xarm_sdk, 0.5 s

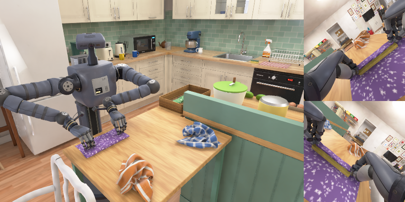R 424 -279 39, 45 14 -88, 87 17 47, 0, tips 14 40 124, 21 50 126, 4 51 124, -13 47 121, -28 49 109. L 425 -104 37, 45 -15 -88, -86 19 -47, 0, tips 14 -40 125, 20 -51 126, 3 -49 125, -13 -47 122, -28 -49 109. Base. Camera 1286 -701 679, -64 66 -40, 72 69 -2
right.set_servo_cartesian([423.6, -278.7, 38.6, 151.9, -2.4, 102.5])
right.set_gripper_position(0)
right.move_thumb(14.2, 40.0, 124.0)
right.move_index(20.9, 50.5, 125.7)
right.move_middle(3.9, 50.8, 124.4)
right.move_ring(-12.6, 47.1, 121.2)
right.move_little(-27.8, 49.1, 108.7)
left.set_servo_cartesian([425.3, -104.4, 37.4, -152.0, -2.4, -103.7])
left.set_gripper_position(0)
left.move_thumb(13.9, -40.2, 125.1)
left.move_index(19.9, -51.3, 125.9)
left.move_middle(3.4, -49.3, 124.8)
left.move_ring(-12.9, -46.7, 121.9)
left.move_little(-27.7, -49.2, 109.4)
base.move(0.0, 0.0, 0.0)

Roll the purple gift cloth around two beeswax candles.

right.set_servo_cartesian([424.0, -279.2, 38.1, 151.9, -2.4, 102.5])
right.set_gripper_position(264)
right.move_thumb(15.5, 24.3, 123.8)
right.move_index(20.7, 69.5, 124.6)
right.move_middle(3.9, 68.2, 125.2)
right.move_ring(-12.4, 68.9, 121.1)
right.move_little(-27.7, 70.3, 109.5)
left.set_servo_cartesian([425.6, -104.4, 36.4, -152.1, -2.3, -103.8])
left.set_gripper_position(274)
left.move_thumb(14.9, -23.1, 124.2)
left.move_index(20.7, -70.1, 126.1)
left.move_middle(4.2, -69.1, 125.5)
left.move_ring(-12.7, -69.2, 121.8)
left.move_little(-28.0, -68.2, 109.7)
